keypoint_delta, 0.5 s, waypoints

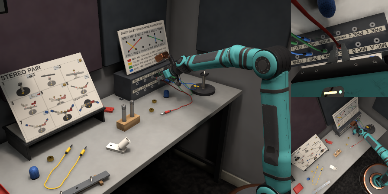R 86 677 1620, -61 59 54, -66 0 -75, 13. Base. Camera 790, 0 45 90, 100 0 0

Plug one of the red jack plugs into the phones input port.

R493500507492500489509501508 B500500500
